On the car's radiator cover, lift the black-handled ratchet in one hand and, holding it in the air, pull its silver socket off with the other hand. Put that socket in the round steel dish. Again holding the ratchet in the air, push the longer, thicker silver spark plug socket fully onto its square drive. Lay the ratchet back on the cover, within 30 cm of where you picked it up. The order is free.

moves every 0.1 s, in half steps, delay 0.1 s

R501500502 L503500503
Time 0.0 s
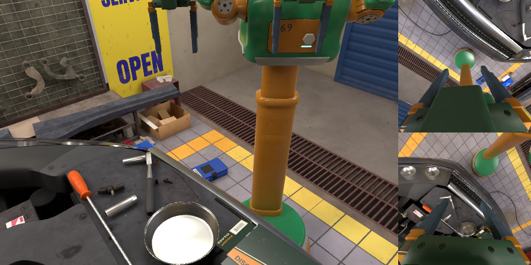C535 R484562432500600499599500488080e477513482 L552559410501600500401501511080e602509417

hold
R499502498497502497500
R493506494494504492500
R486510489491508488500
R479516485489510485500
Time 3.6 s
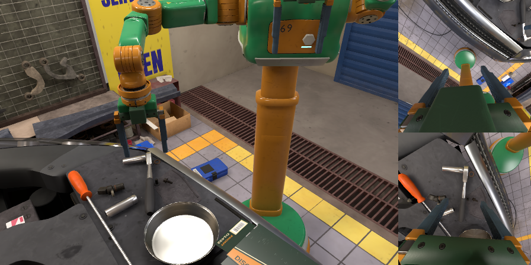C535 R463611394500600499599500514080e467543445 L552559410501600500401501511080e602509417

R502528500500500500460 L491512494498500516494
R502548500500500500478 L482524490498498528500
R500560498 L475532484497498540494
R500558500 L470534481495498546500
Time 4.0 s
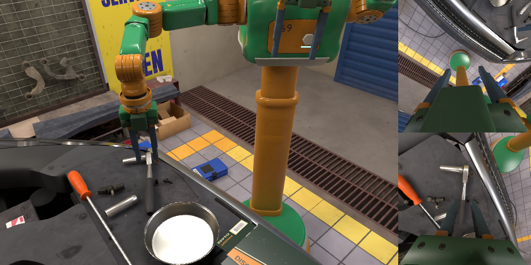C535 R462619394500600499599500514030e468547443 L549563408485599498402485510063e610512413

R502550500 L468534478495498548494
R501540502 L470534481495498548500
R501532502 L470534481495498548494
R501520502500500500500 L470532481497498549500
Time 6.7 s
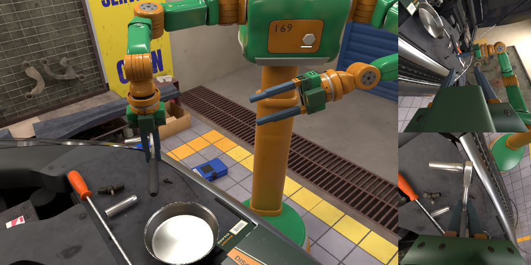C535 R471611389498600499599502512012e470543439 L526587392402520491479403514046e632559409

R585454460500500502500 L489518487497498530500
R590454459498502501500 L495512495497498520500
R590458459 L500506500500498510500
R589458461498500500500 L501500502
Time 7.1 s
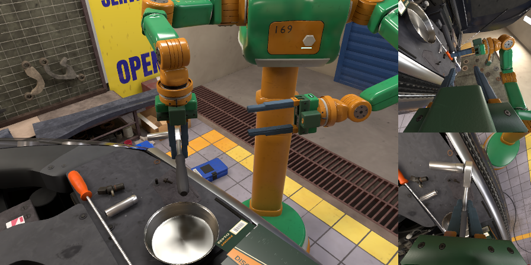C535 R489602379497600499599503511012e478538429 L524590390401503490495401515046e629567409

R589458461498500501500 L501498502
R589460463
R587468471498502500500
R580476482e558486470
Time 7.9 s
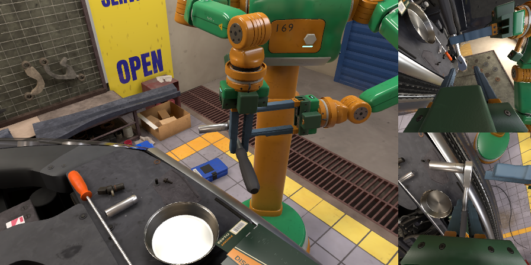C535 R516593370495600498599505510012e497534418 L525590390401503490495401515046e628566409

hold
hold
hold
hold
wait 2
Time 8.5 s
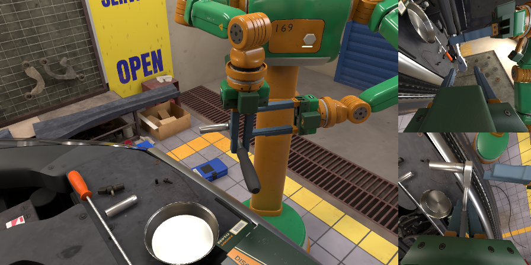C535 R516593370496600498599504510012e497534418 L524590390401504490495401515046e628566409

hold
R501498504 L491504502498500500496
L481506504
L470508503500502500500
L465508502
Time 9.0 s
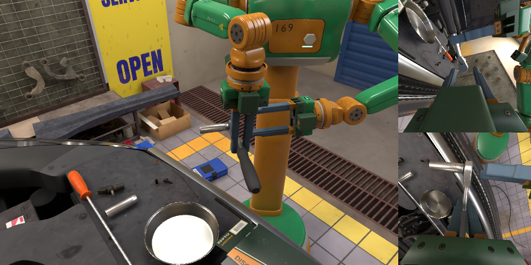C535 R516593370496600498599504510012e497534418 L521591390401503490495401515042e625568409

L465506500
L473502500
L483500502
L493500503
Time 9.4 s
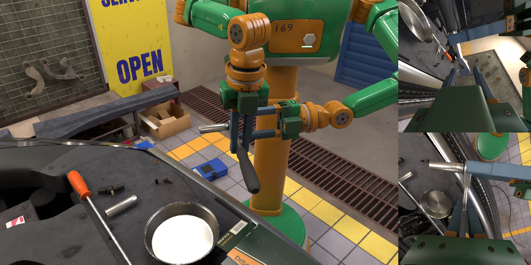C535 R516593370496600498599504510012e497534418 L514592389401504491495401515042e619569408

hold
L501498502
L501498502500500500460
L501498504500500500460
L501500504500500500460
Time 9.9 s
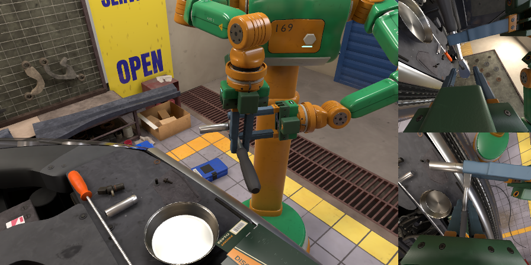C535 R516593370496600498599504510012e497534418 L514592389401504491495401515031e618569408

L501498504500500500490
L501498504500500500490
L501498504500500500490
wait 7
L501498504
hold
hold
R501500504498500501522
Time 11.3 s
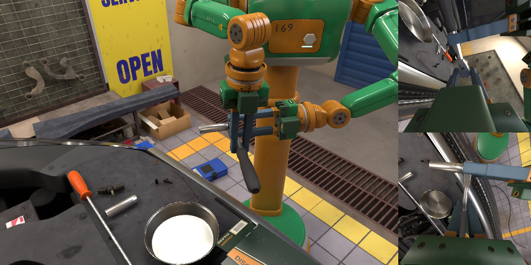C535 R516593370496600498599504511012e497534418 L514592389401504490495401515028e618570408

hold
R501498502500500500500
hold
R501492504
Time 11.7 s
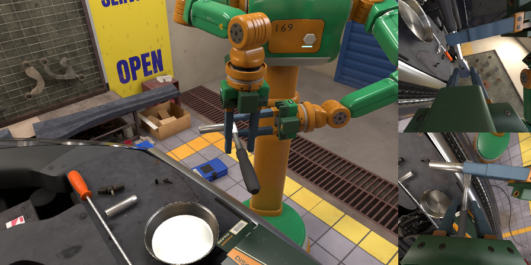C535 R516593370496600498599504511034e497534418 L513592389401504491494401514028e618569408

R503480505
R503464507500498502500
R502450509501492504500
R499452512503480507500
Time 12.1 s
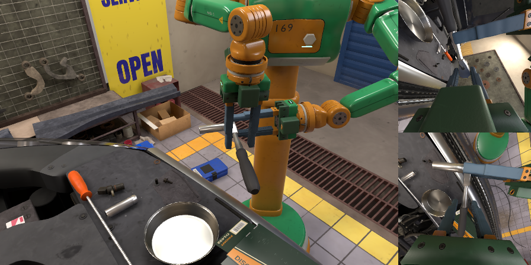C535 R516587371495600498599505512034e498530418 L513592389401504491494401514028e618569408

R496470518504464511500
R491488522505452515500
R488498526506446518500
R488500526508446518500
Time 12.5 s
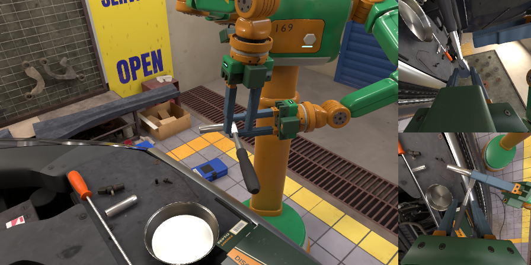C535 R515582374486599498591513540034e497528419 L514592389401504491494401514028e618569408

R490500526510446519500e501490504
R490500526512446519500
R490500526514446518500
R488500526516446518500
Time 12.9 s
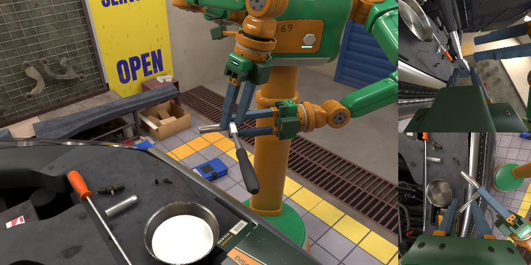C535 R512582379474596497565520573034e496526421 L513592389401504491494401514028e618570408

R488500524518446519500
R488500524520448519500
R490500524520450519500e506494499
R490500526522450519500e509484504
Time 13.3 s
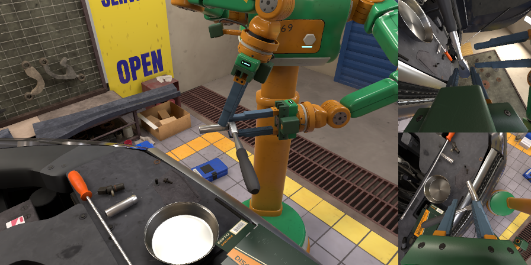C535 R509582383461592497528515595034e496525421 L513592389401504491494401514028e618569407

R490500524523452518500e510486502
R491498521521460515500e506494499
R494498517516472512500e506494499
R497500512509484506500e506494501
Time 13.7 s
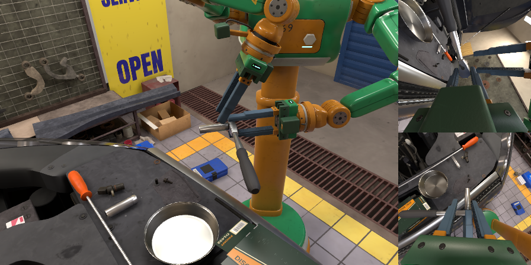C535 R507582388451587496495501600034e498523421 L514592389401504491494401514028e618569408

hold
hold
hold
R495508503500500500496
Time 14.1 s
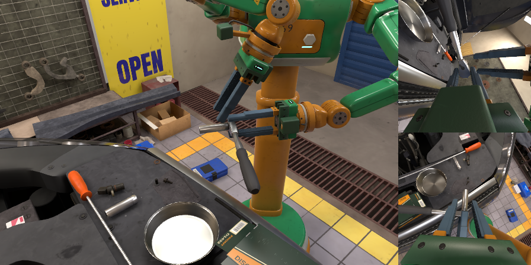C535 R507582388450587496490498599034e498522422 L514592389401504491494401514028e618570407

R489520504
R483530504498500500500
R481534504
R483530504
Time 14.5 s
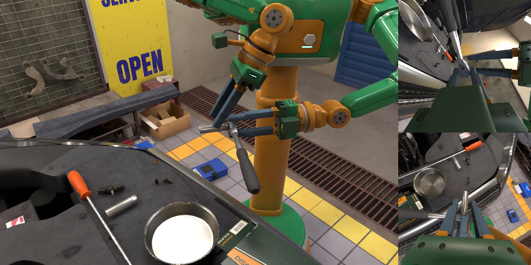C535 R503588388450587496490499599030e495525422 L514592389401504491494401514028e618570408

R489522504
R493514503
R498508501
hold
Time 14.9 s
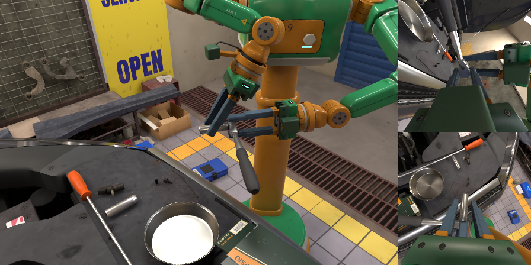C535 R501592388450587496490499599030e493527422 L513592389401504491494401514028e618570407

hold
R501498502500500500470
hold
hold
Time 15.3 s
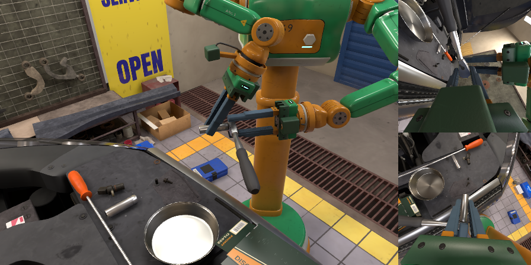C535 R501592388450587496490499599017e493527422 L513592389401504491494401514028e618570407

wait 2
R497500503
R489500502
R481500502
R475500500
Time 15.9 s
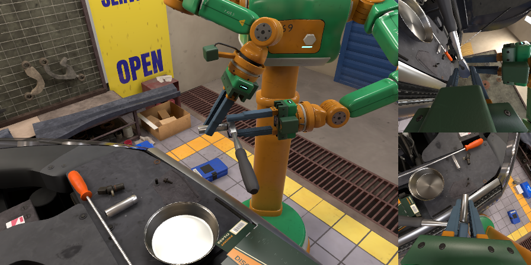C535 R499592388450587496490499599017e492527422 L513592389401505490494401514028e618570407

R471502500
R477500501
R487498501
hold
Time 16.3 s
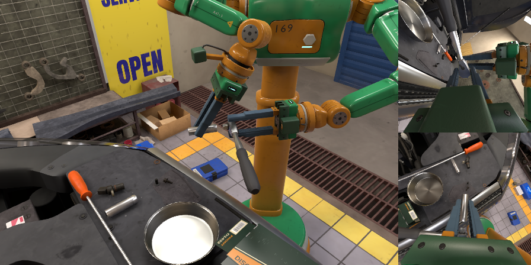C535 R494592388451587496490499599017e489528424 L513592389401504491495401514028e618570408

hold
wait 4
R504498501
hold
hold
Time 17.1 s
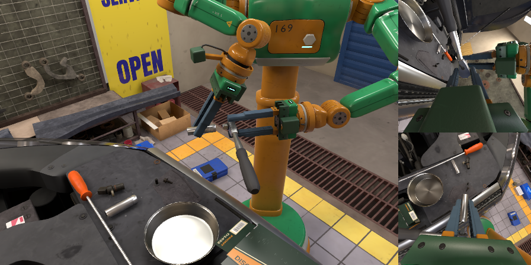C535 R494592387450587496490499599017e489528424 L513592389401504491494401514028e618570408

hold
R487500501
R474502496500498500500
R467506484500490498500
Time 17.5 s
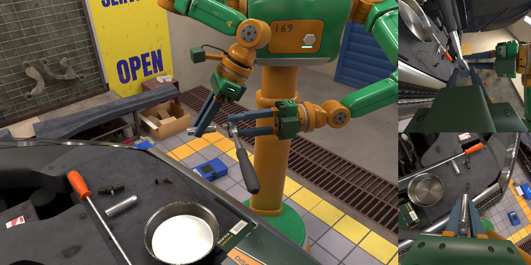C535 R493592387450587496490499599017e487528425 L514592389401504491495401514028e618570408

R469512472499480498500
R480518463499472498500
R494520455499466496500e499510496
R501520451499464496500
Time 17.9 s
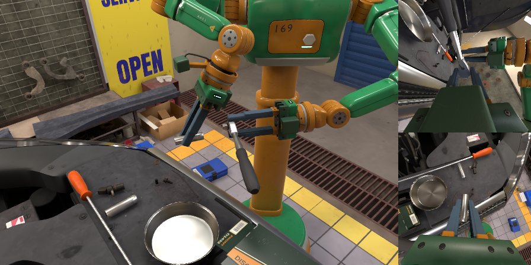C535 R487596380454588489474499597017e485531426 L513592389401504491494401514028e618570408

R501520451499464498500
R501522453499462498500
R501520451497462497500
R501520451496464499500
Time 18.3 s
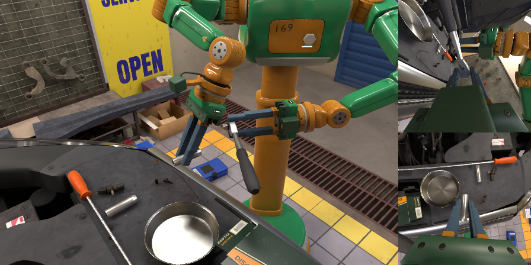C535 R486600369460589478450499586017e485534425 L513592389401504491494401514028e618569408

R501520453496464501500
R501520451496462501500
R501520451496462501500
R501520451493462503500
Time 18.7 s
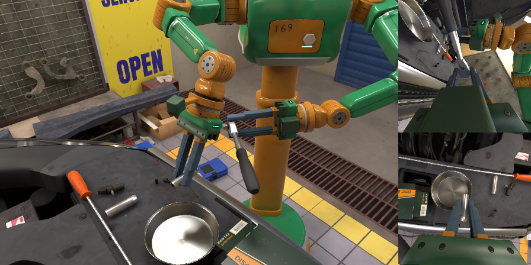C535 R485605358468589467429500570017e485539423 L513592389401504491494401514028e618569408

R503520453493464504500
R502520455493466504500
R504518458493468504500
R503512468493474503500
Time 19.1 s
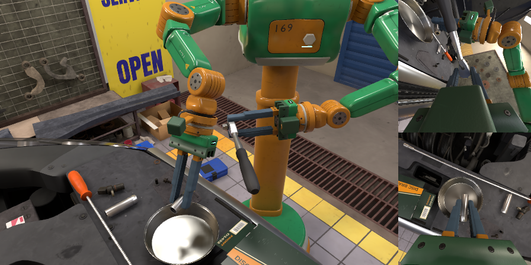C535 R484610348475586456413500550017e487544421 L513592389401504491494401514028e618569408

R503506480495482503500
R504502491
hold
hold
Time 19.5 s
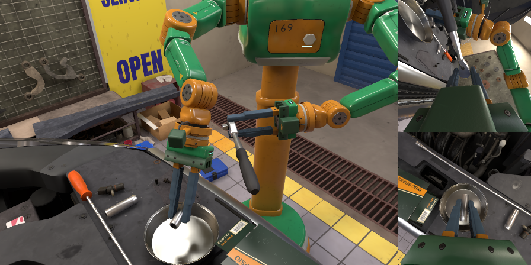C535 R484612343478585451408500540017e488546421 L513592389401504491494401514028e618569408

hold
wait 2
R503496505500498500500
hold
hold
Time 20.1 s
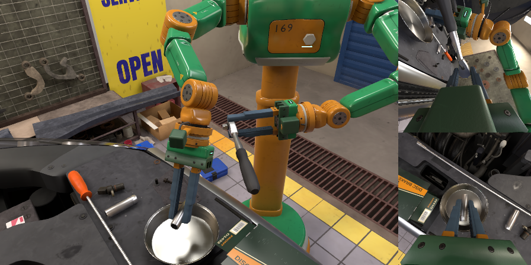C535 R484611343479585451408500539017e488546421 L513592389401504491494401514028e618569408

hold
R500516502
R497536497500502500500
R497552497
R498558500
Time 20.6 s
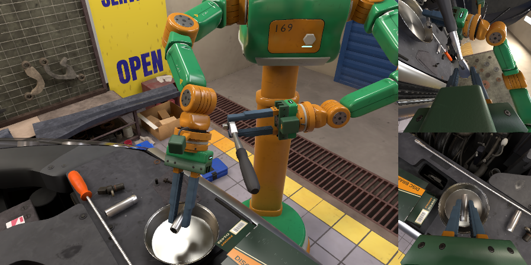C535 R483617342479585452408500540017e491551419 L513592389401504491494401514028e618569408

R501548504498500500500
R503532505
R503516507
R505506505500500500513
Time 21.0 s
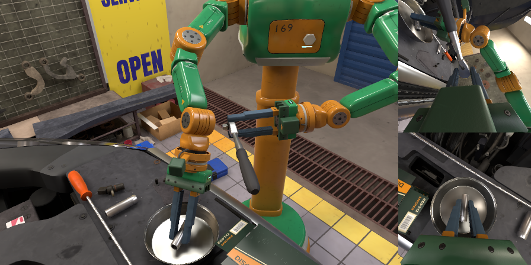C535 R483626342479585451408500540017e493556419 L513592389401504491494401514028e618569408

hold
hold
hold
hold
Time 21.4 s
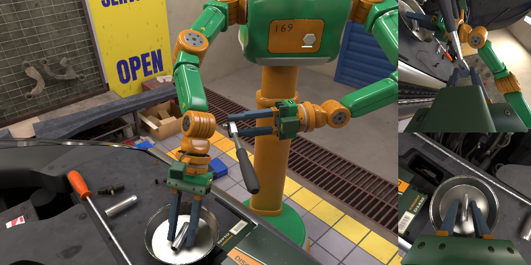C535 R483627342479585451408500540030e494557419 L513592389401504491495401514028e618569408

hold
R501484504
R501466506500500502503
R498444508500502502500e483462502
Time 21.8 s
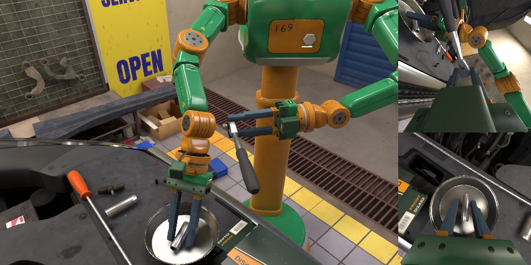C535 R483625342479585451408500540030e492555419 L513592389401504491495401514028e618569408

R493434513500504500503e481450504
R477448530503512497500e472460514
R457472545505520495500
R442494556507526496500
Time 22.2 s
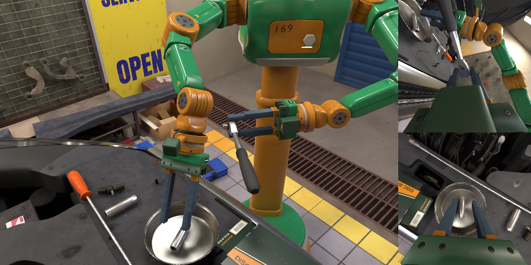C535 R479614346477585453411501546036e485546423 L514592389401504491495401514028e618569408

R433508567507530496503
R431512568507530496500
R431512568507532496500
R435512569507532496500
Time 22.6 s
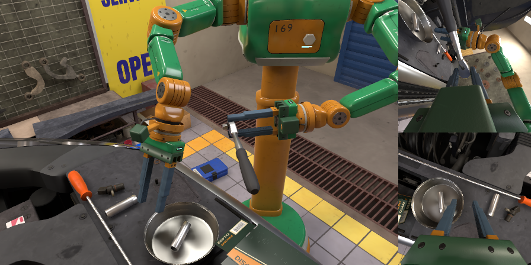C535 R465616359472588463423502563039e477545430 L513592389401504491494401514028e618569408

R440512564507530497500
R454508549504522499500
R470506534504514501500
R486502517502508500500
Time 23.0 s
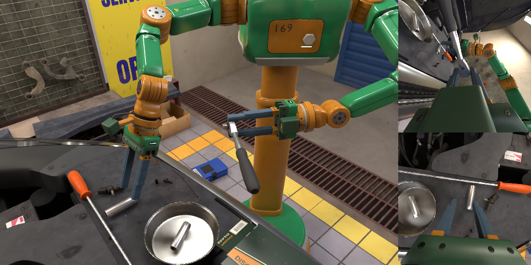C535 R453618370468590472436502577039e473546435 L513592389401504491494401514028e618569408

hold
R503498503
hold
R501500502500500500493
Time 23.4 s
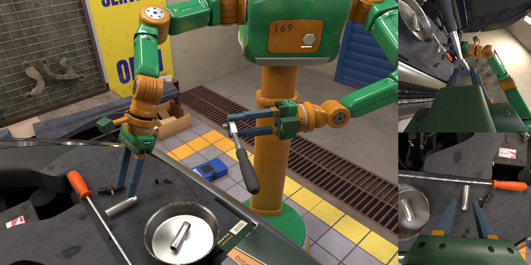C535 R452619372468591473438501578039e473546436 L513592389401504491494401514028e618569408

R492508498
R485518493500502500492
R478532487
R478540487500502502500
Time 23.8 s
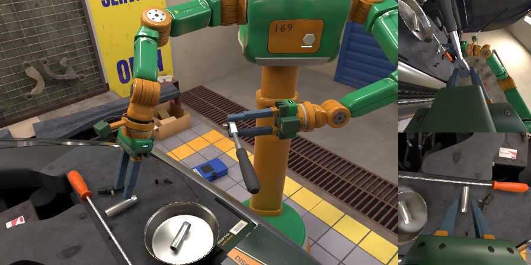C535 R449622370468591474439501579031e475549432 L513592389401504491494401514028e618569408

R485538493500502502500
R495532497
R501520502
R503510505
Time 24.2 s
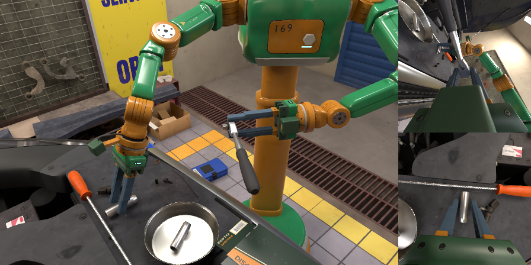C535 R445630368467591474439500580031e479555429 L513592389401504491494401514028e618569408

hold
R503500503
hold
R503498503500500500469
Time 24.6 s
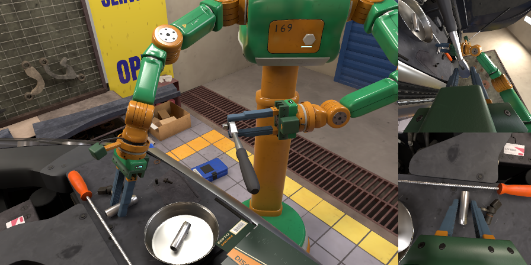C535 R446631368467591474439501580031e480556429 L513592389401504491494401514028e618569408

R503496505
hold
hold
hold
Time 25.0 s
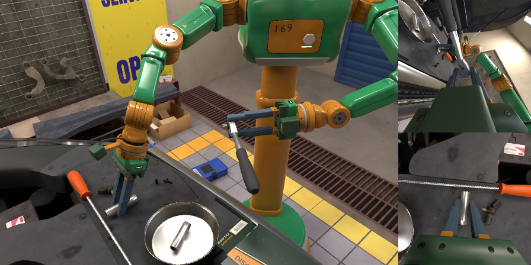C535 R445631368467591474439501580020e480556429 L513592389401504491494401514028e618569408

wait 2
R503484505
R505466503
R509444506500502500500e487462505
R512428511500504500500e483448510
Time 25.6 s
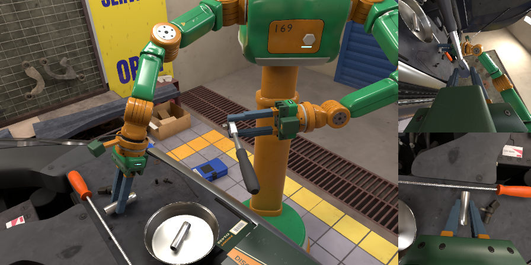C535 R446626368467591474440501580020e477551430 L513592389401504491495401514028e618570408

R530426519500512500500e485452513
R551432530502522499500e488458516
R567440538503528497500e496458509
R574444544503532497500e501464502
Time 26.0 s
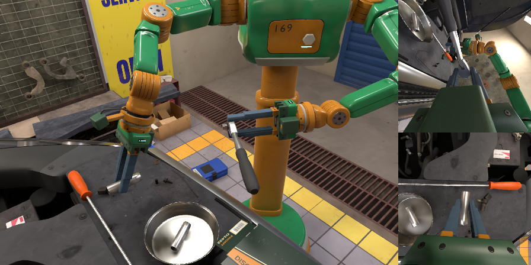C535 R453612372465591478449501586020e474540434 L513592389401504491495401514028e618569408

R577448547505534497500e509466496
R578448545505534497500e514468491
R578448545504534499500
R578450545504532499500
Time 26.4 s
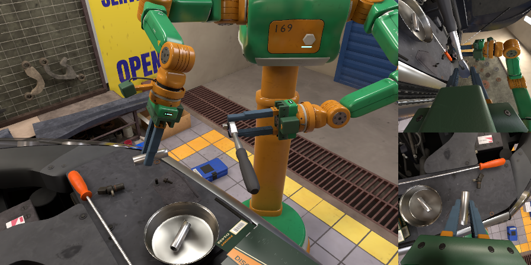C535 R469601381462592488471501596020e476533434 L513592389401504491495401514028e618569407

R577458538502528499500
R575468532502522499500
R559480522502514499500
R540492511
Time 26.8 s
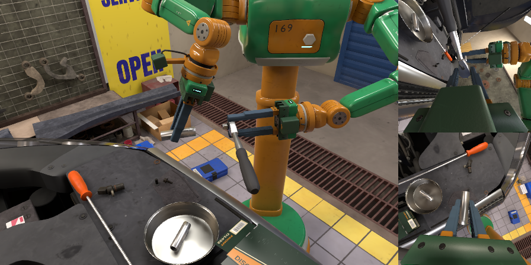C535 R485592388461592496489500599020e480529431 L513592389401504491495401514028e618570407

R521498505
hold
hold
R503498505
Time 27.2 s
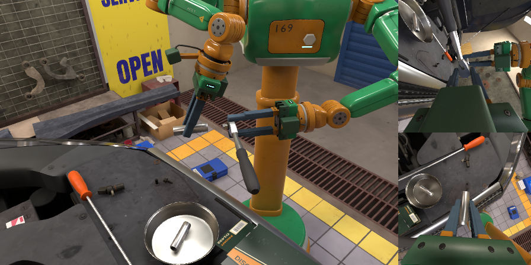C535 R488592388462592497490499599020e481529430 L513592389401504491494401514028e618570408

hold
R505500503 L503498503500500500500
R509502504500504500500 L503498503504500501500
R515502507501508496500 L503498503510500502500
